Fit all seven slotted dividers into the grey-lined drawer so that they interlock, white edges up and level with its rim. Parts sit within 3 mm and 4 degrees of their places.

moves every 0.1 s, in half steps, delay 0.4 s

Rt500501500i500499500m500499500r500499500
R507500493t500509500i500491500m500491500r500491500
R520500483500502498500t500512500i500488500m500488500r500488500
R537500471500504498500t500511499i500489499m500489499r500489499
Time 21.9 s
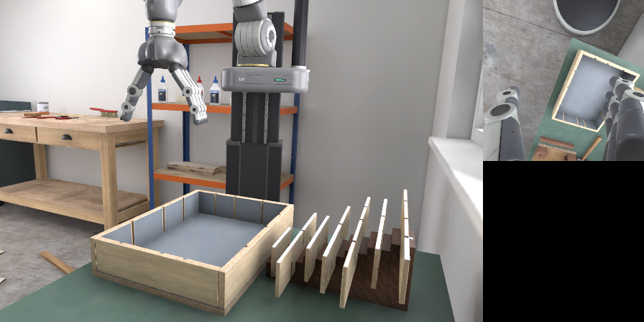C511 R453514462500600500599500488152t500408676i530590678m500590678r470590678e483373523

R551500459500504498500t500508499i500490499m500490499r500490499
R562502449500504498500t500507500i500489500m500489500r500489500
R569502444499506496500t500506500i500488500m500488500r500488500
R571502442499506496500t500507500i500488500m500488500r500488500
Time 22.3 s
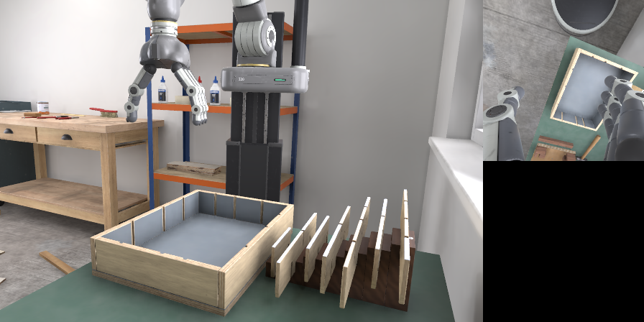C511 R456514459501600500599499487139t500417677i530580679m500580679r470580679e483373522

R573500442499506496500t500507500i500488500m500488500r500488500
R575502444499506496500t500508499i500488500m500488500r500488500
R573502444497506496500t500509499i500488500m500488500r500488500
R573500444497506496500t500510499i500488500m500488500r500488500
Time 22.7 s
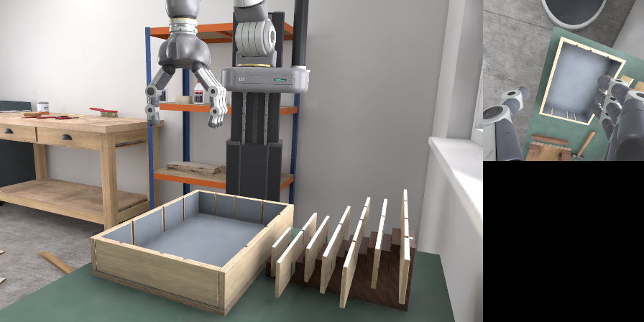C511 R471514448503600500598497482118t500425676i530566678m500566678r470566678e487375517

R575500444497506496500t500510500i500488500m500488500r500488500
R576502446497506494500t500511500i500488500m500488500r500488500
R576502446497506494500t500511500i500488500m500488500r500488500
R576500446499506496500t500511500i500488500m500488500r500488500
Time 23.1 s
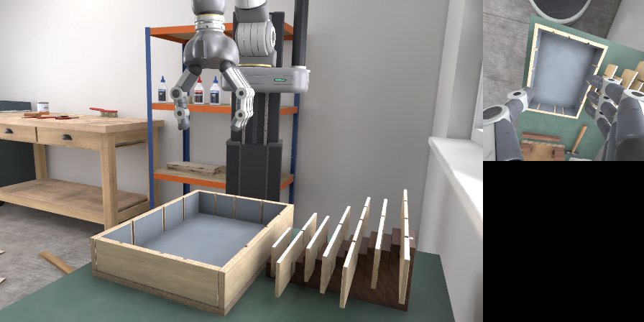C511 R487515435505600499597495478095t500434676i530552678m500552678r470552678e493379510

R576500448499506496500t500512500i500488500m500488500r500488500
R576502448497506496500t500512500i500488500m500488500r500488500
R576502448497506496500t500512500i500488500m500488500r500488500
R576500448497506496500t500512500i500494500m500494500r500494500
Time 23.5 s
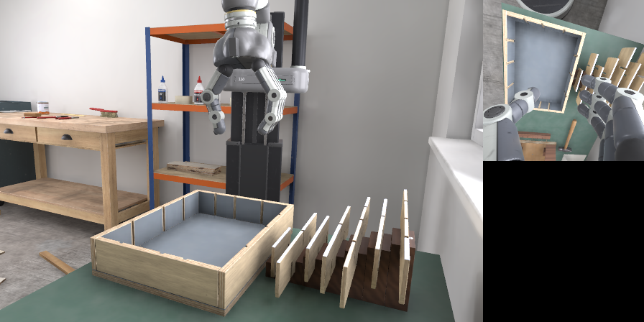C511 R504515423508600498596491473069t500446676i530538678m500538678r470538678e498384503

R578500449497506496500t500512500i500495500m500495500r500495500
R578502451497506496500t500512500i500496500m500496500r500496500
R578502451497506496500t500512500
R578502451497506496500t500505500i500499500m500499500r500499500
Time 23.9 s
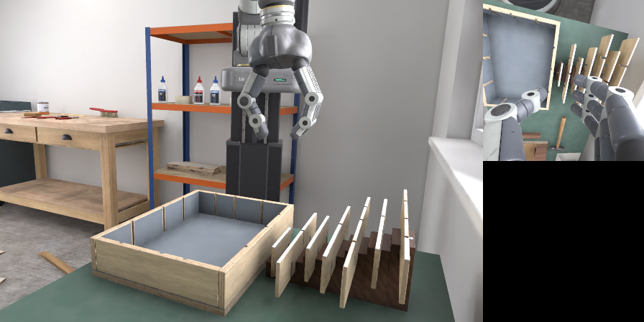C511 R523515410511599497594489468040t500460676i530523678m500523678r470523678e507392494

R580502451495506495500t500507498i500495499m500495499r500495499
R581502453495508495500t500504500i500499500m500499500r500499500
R579500455497508496500t500504500
R571510460497506496500t500503501i500502500m500502500r500502500
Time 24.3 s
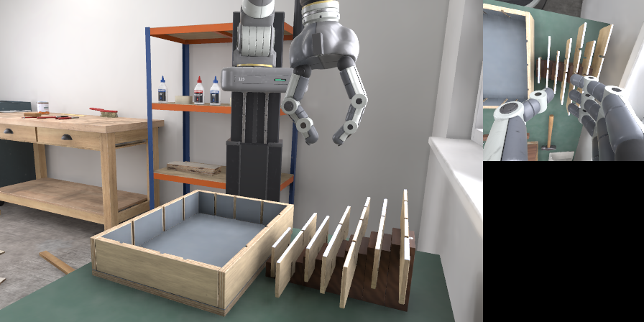C511 R541515399513599496592486463024t500473676i530520678m500520678r470520678e516401487

R558526468497504496500t500506498i500497499m500497499r500497499
R539538477t500501500i500501500m500501500r500501500
R524542483498502498500
R517540490t500499501
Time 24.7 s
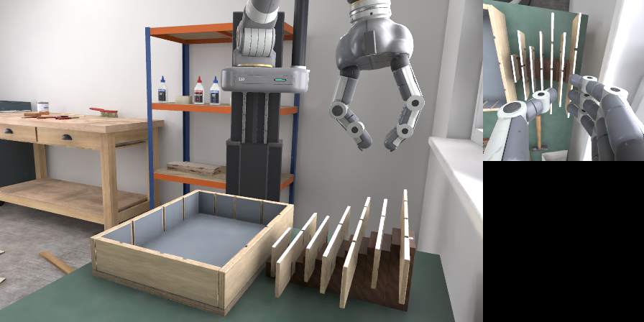C511 R557516390515599494590483459018t500477675i530518678m500518678r470518678e523409483

R513534492
R507522493
R502510498
hold
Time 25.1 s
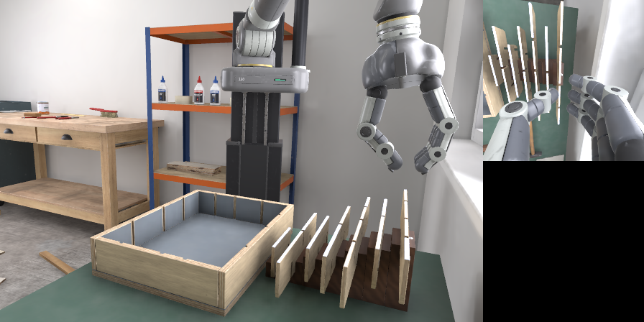C511 R565524385516598493589482458017t500479675i530519678m500519678r470519678e528420479

hold
R500502500
R500520500t500502500i500499500m500499500r500499500
R498536500t500507498i500496499m500496499r500496499
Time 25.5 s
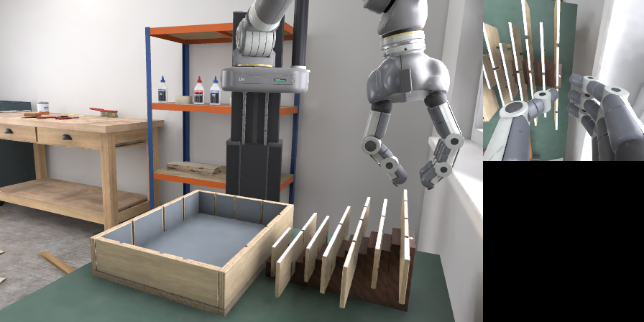C511 R566528384517598492589482458017t500478676i530519678m500519678r470519678e530425478

R498546502t500502500i500499500m500499500r500499500
R498546500500498502500t500508497i500496499m500496499r500496499
R498546502t500501500i500499500m500499500r500499500
R498542502t500506498i500497499m500497499r500497499
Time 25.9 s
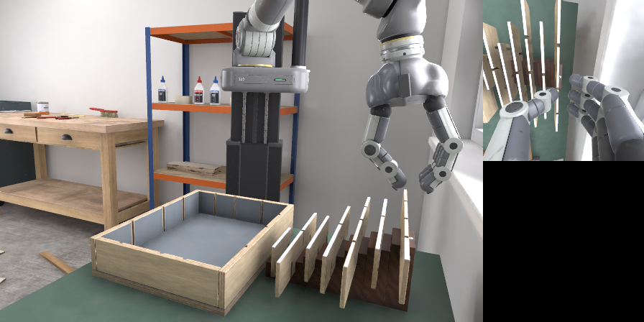C511 R566531384517598492589482458016t500479676i530519678m500519678r470519678e530426478

R498536502t500496502i500501501m500501501r500501501
R498528500
R498516500
hold
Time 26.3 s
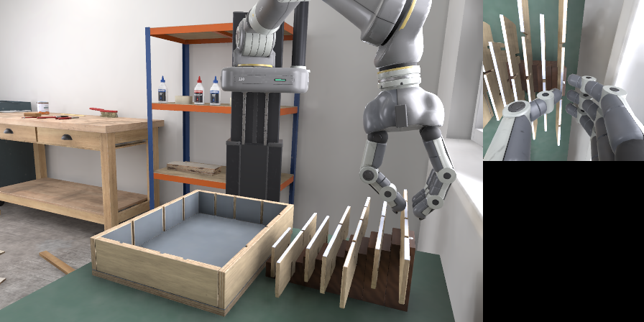C511 R566543384516599493589483458008t500485674i530516677m500516677r470516677e530434476

hold
hold
hold
hold
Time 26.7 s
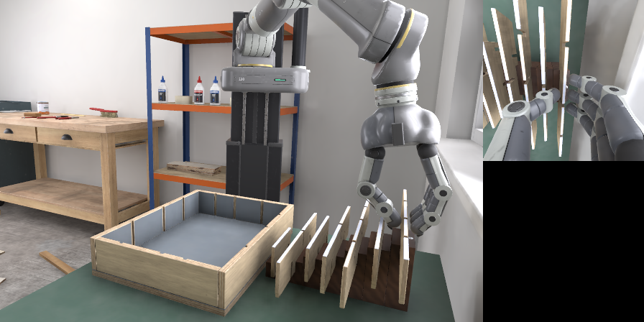C511 R566547384516598493589483458012t500482676i530517678m500517678r470517678e530436475

hold
hold
Rt500505500i500495500m500495500r500495500
hold
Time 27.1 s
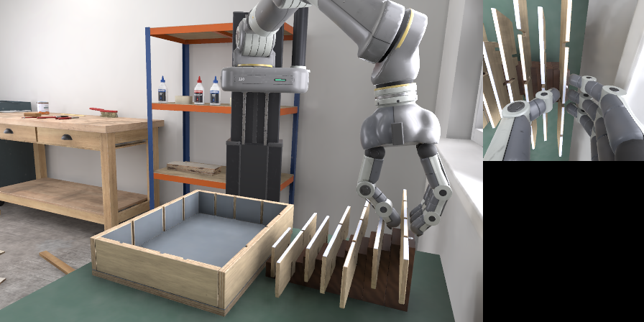C511 R566546384516598493589483458012t500481676i530517678m500517678r470517678e530436475

Rt500505500i500495500m500495500r500495500
Rt500505500i500494500m500494500r500494500
Rt500501500i500494500m500494500r500494500
Rt500505498i500498499m500498499r500498499
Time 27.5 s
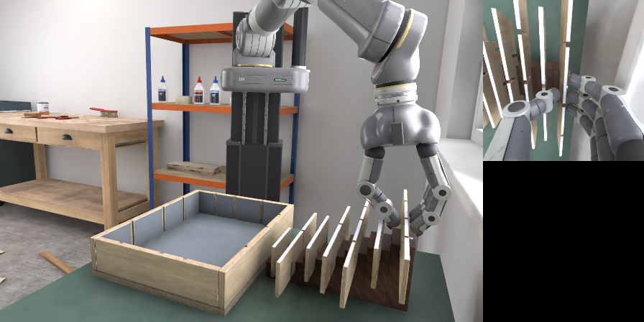C511 R566546384516598493589483458007t500484676i530514678m500514678r470514678e530436475

Rt500516492i500494496m500494496r500494496
Rt500526486i500489494m500489494r500489494
R500492502t500528484i500486493m500486493r500486493
R500472502t500527486
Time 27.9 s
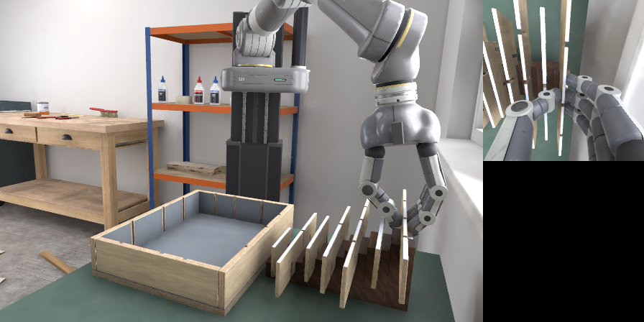C511 R566546384516598493589483458003t500484677i530510679m500510679r470510679e530436475

R498450502500500502500t500526486
R498436502
R485440508502514502500e506448515
R458458522502538502500e499428522
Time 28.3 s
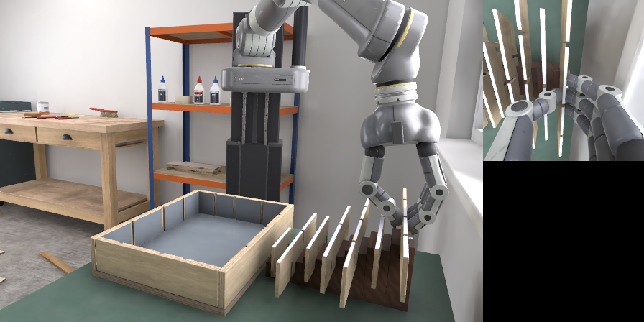C511 R566545385516598493589483458000t500487675i530510678m500510678r470510678e530436475

R434476535502560502500
R417490541502576502500
R411498544502582502500
R411500546502582502500
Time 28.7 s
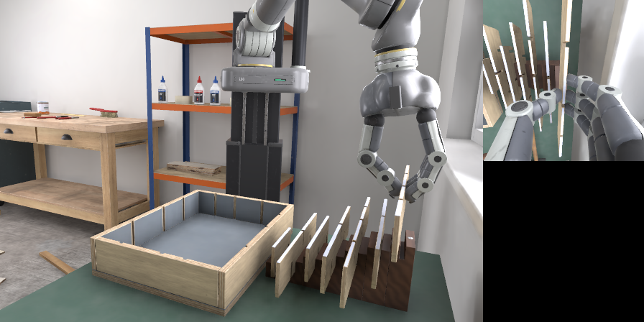C511 R561532387513599491583484446000t500487675i530510678m500510678r470510678e530421479

R409500546502584502500
R409500544502584502500
R411502544502582502500
R413504544502582502500
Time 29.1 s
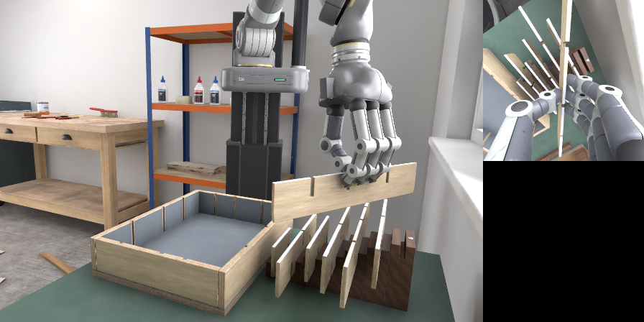C511 R542531396506599486537485408000t500487675i530510678m500510678r470510677e529406486

R415508542502584500500
R413512542502584500500
R413518542502582500500
R414522540502582502500
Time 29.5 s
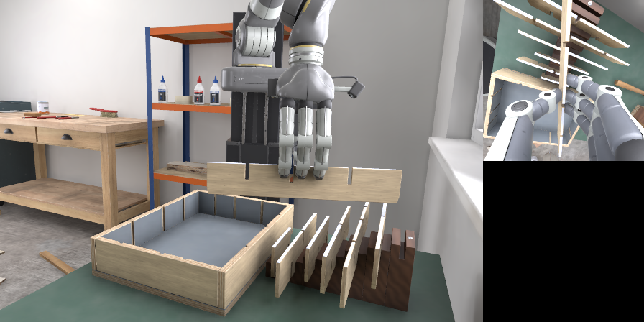C511 R524532405498599486482486403000t500487675i530510678m500510678r470510677e530400490

R416524539502584502500
R417524541502584500500e508526485
R415524542500582500500e502528484
R414524540500582500500e493532481
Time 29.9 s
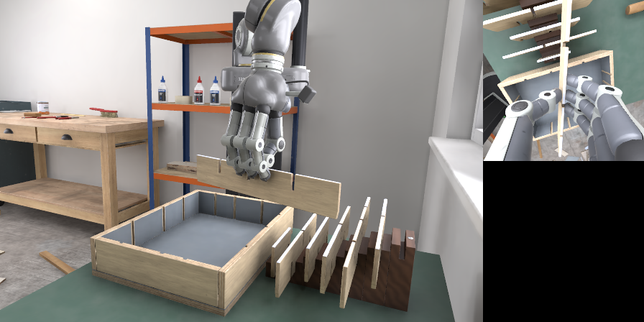C511 R505535414491599491426487433000t500487675i530510677m500510677r470510677e532399491

R418524539500578500500
R424522534500568500500
R435520531500552500500
R451518525500532500500
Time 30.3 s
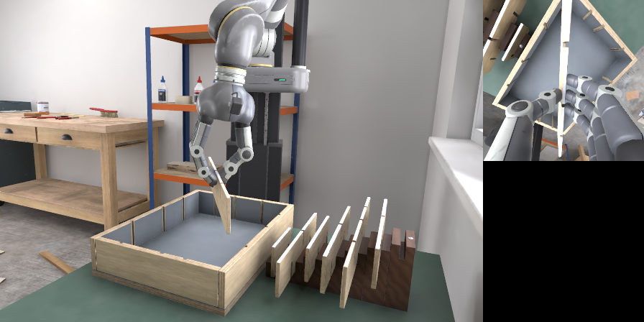C511 R486540424488599499401488492000t500487675i530510678m500510678r470510677e533405487

R468512516500516500500
R485506508
hold
hold
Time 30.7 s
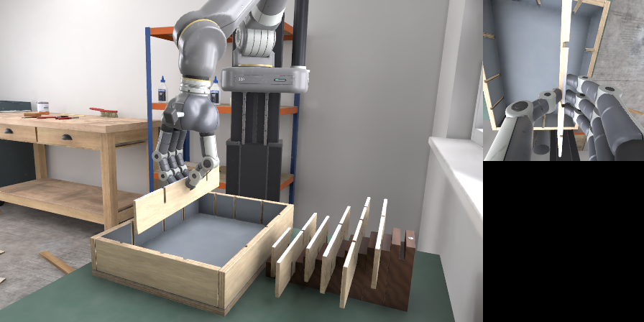C511 R469546431490599504409489539000t500487675i530510678m500510677r470510677e528412483

R502502498501500504500
R502506498503502508500
R502508498
R502512500500500502500
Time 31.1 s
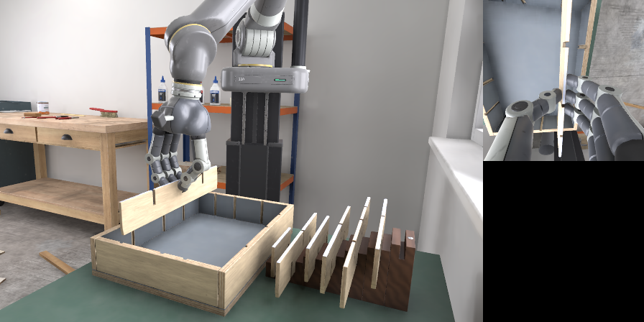C511 R467547432490599505410489542000t500487675i530510678m500510677r470510677e527413482

R498514502
R498516500
R500518500
R502518500
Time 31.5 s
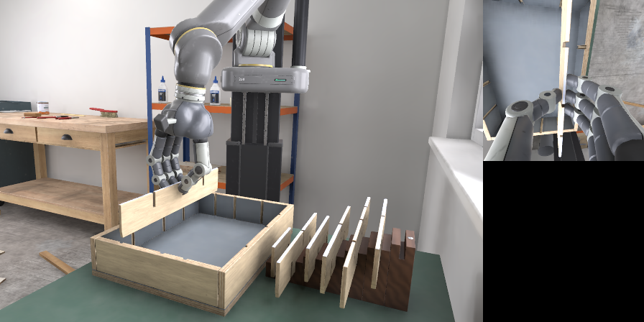C511 R467548432486599506411485542000t500487675i530510678m500510677r470510677e529415481

R500518500
R500518500
hold
R500502500
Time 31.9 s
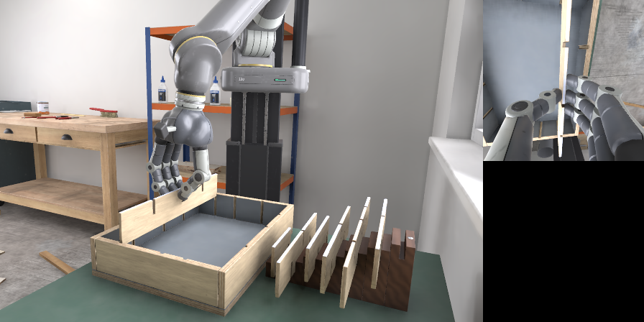C511 R467553432486599506411485542000t500487675i530510677m500510677r470510677e529418480

hold
hold
R500502500
R500508500498500498500
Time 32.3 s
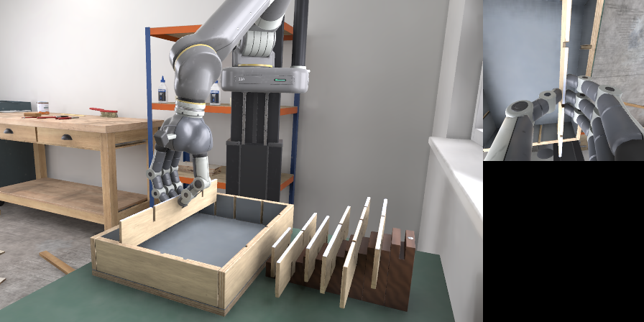C511 R467555432486599506411485542000t500487675i530510677m500510677r470510677e528420479

R500520500
R500528500
R500532500
R500530500
R500526500
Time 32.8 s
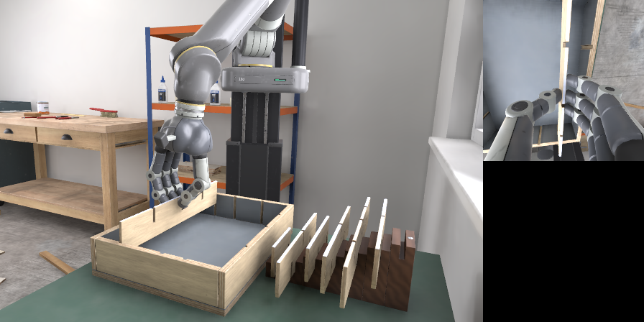C511 R467557432487599505410486542000t500487675i530510677m500510677r470510678e527421479

R500520500
R502510500
R502504500
hold
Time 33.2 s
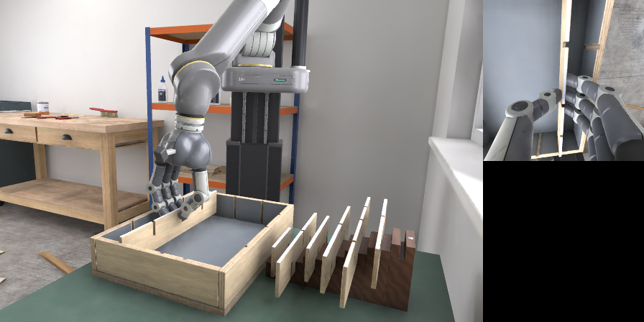C511 R467563432487599505410486542000t500487675i530510677m500510677r470510678e526425478

hold
R494502503
R487502508
R481500511
R475500511500502500500
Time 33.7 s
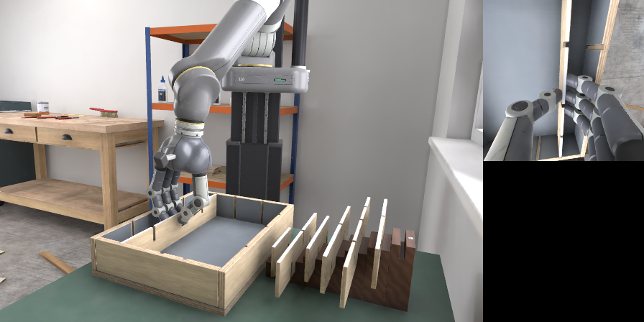C511 R467565432487599505410486542000t500487675i530510677m500510677r470510677e526426477

R481500509
R491500505
hold
hold
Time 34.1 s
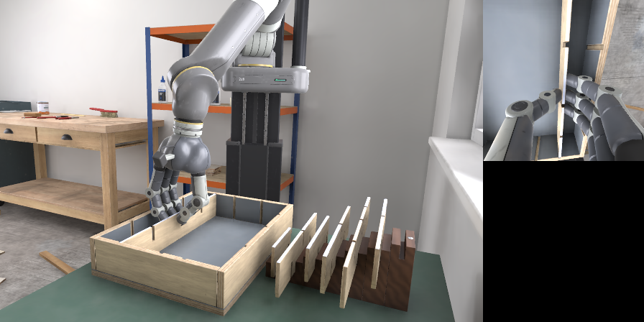C511 R466565433487599505410486542000t500487675i530510677m500510677r470510677e525426477

Rt500513494i500493497m500493497r500493497
Rt500501500i500499500m500499500r500499500
Rt500499500i500502500m500501500r500501500
Rt500498500i500503500m500503500r500503500
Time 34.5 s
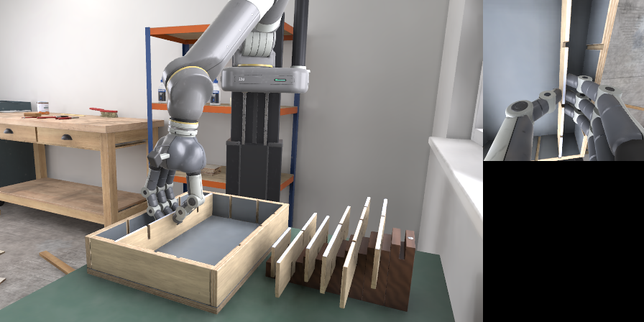C511 R464565433488599505410487542000t500487675i530510677m500510677r470510677e523426477

Rt500497500i500504500m500504500r500504500
Rt500495499i500507500m500507500r500507500
Rt500494499
Rt500494499m500505500
Rt500498500r500502500
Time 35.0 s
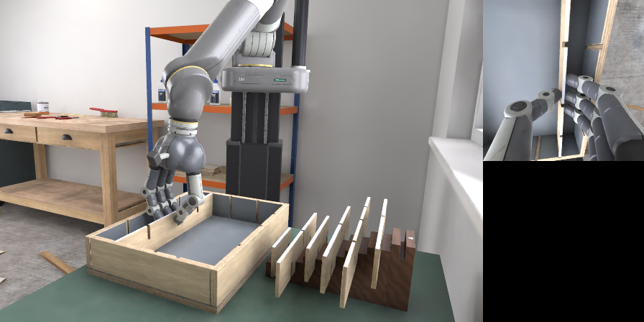C511 R464565434487599505411487543005t500484676i530512678m500512678r470512677e523426477

Rt500500501
R500488500
R500464500i500501500
R506440497502494500500
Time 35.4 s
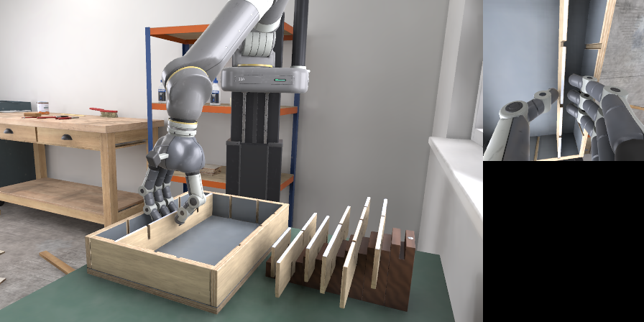C511 R463565434487599505411486543018t500478675i530518678m500518678r470518678e523426477

R513426494502486500500
R532434484502466500500
R559456470502438502500
R578476463503420504500
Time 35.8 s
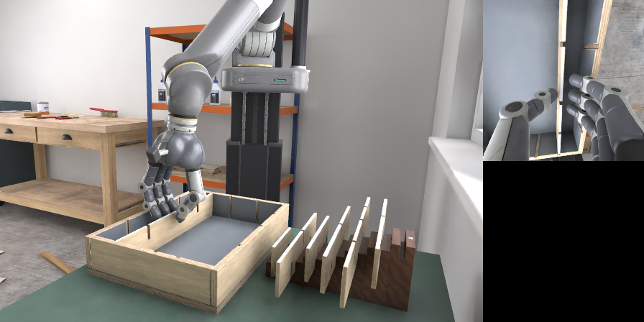C511 R463562434487599505411487543018t500478676i530519678m500519678r470519678e524423478

R586486460500414502500
R584490461500414502500
R580490461500414502500
R583490459498414502500
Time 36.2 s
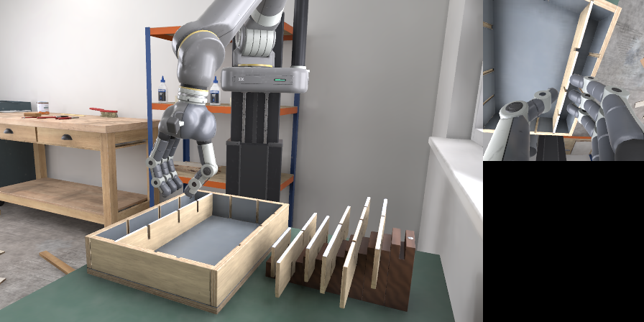C511 R473548429485599501401485508018t500478676i530519678m500519678r470519678e529410484

R583490459498414500500
R582490461498414500500
R579490459498414500500
R582490461498414498500
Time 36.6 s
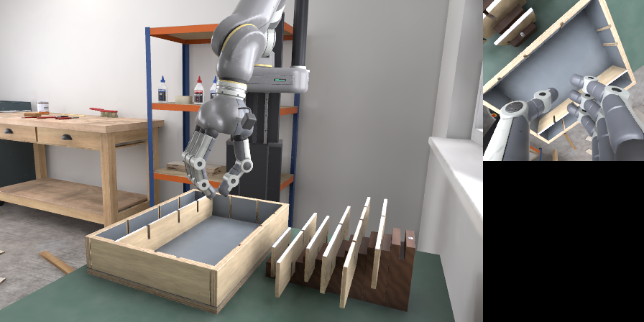C511 R492545420486599491418483445018t500478676i530519678m500519678r470519678e530404487

R582490461498414498500
R581488459498414498500
R581490459498414498500
R579490459498414498500
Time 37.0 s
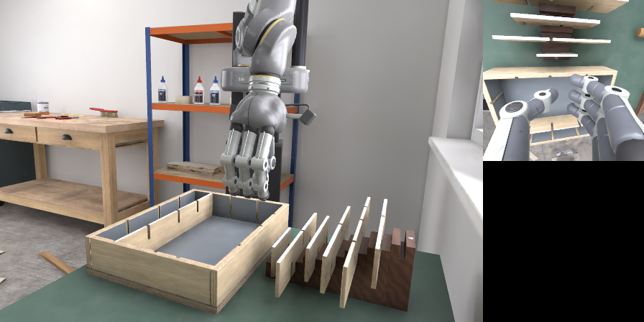C511 R510543411494598483471482406018t500478676i530519678m500519678r470519678e525402488

R574490462497414496500e469532480
R570492465497416496500
R566496467497420496500
R557504472499436496500
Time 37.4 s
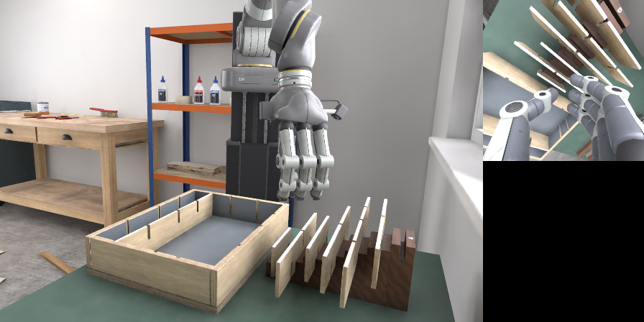C511 R529541402506598482536481409018t500478676i530519678m500519678r470519678e518406485

R544516478500462498500
R530518486500482498500
R515510494
hold
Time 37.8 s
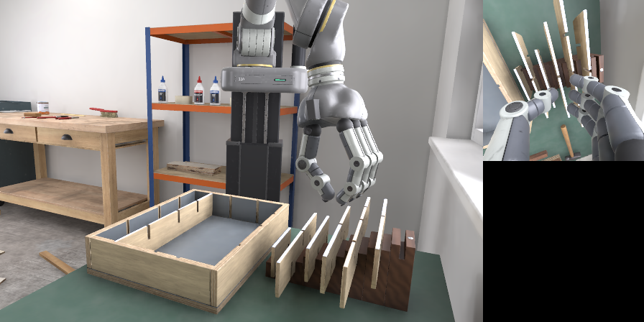C511 R543539395517598487579479442018t500478676i530519678m500519678r470519678e515413481

R498498500498500500500
hold
hold
R500514502t500502499
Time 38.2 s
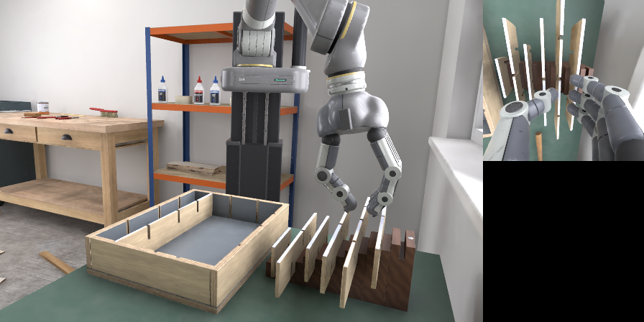C511 R550542391520598491588479459018t500478676i530519678m500519678r470519678e515421478

R500528502t500510497i500496499m500496499r500496499
R500534502t500503499i500499500m500499500r500499500
R500530502t500510497i500495499m500495499r500496499
R498522502t500498502i500499501m500499501r500499501
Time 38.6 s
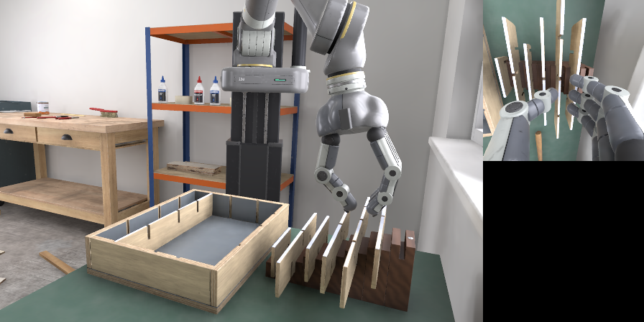C511 R550542391519598491589478459018t500478676i530519678m500519678r470519678e515420478

R496516501t500503499i500498500m500498500r500498500
R494514503t500496502i500500501m500500501r500500501
R495514505
hold
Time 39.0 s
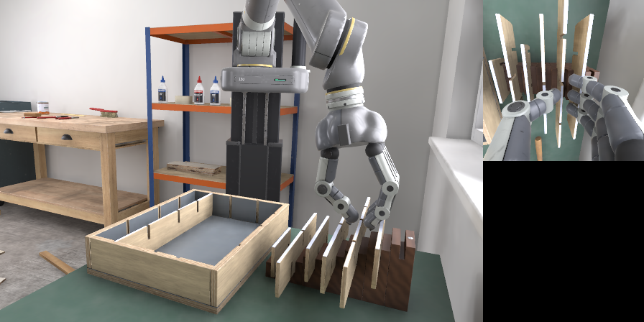C511 R550549392519598491588478459008t500485674i530516677m500516677r470516677e516425476

Rr500501500
Ri500501500m500501500
R500502500
Rt500503500i500497500m500496500r500497500
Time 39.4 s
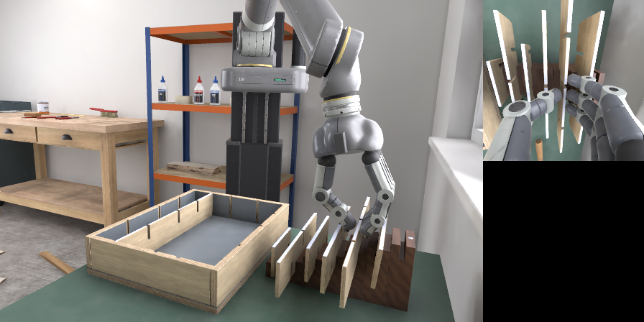C511 R549552392520598490588478459009t500484675i530516678m500516678r470516678e515426476

Rt500504500i500496500r500496500
R502502500t500504500i500496500m500495500
Rt500504500i500501500m500501500r500501500
Rt500501500i500499500m500499500r500501500
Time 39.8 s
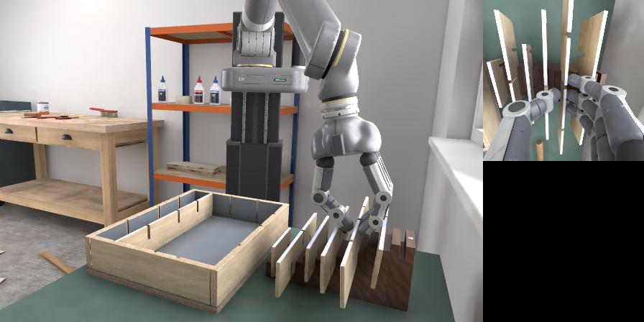C511 R549552393520598490588478459010t500483676i530516678m500516678r470516678e515426476

Rt500509496i500494498m500494498r500495498
Rt500518491i500488496m500487495r500488496
Rt500525486i500484493m500484493r500484494
R498498500r500486494
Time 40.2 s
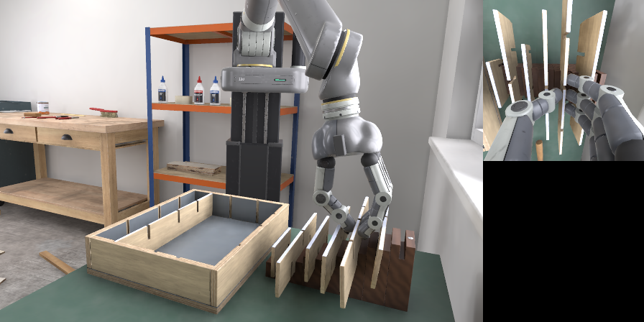C511 R549552392520598491588478459004t500486676i530514678m500514678r470514678e515426476

R500488500503500506500t500525487
R502472500505500509500m500485494
R502452500505500509500
R498444500503500510500
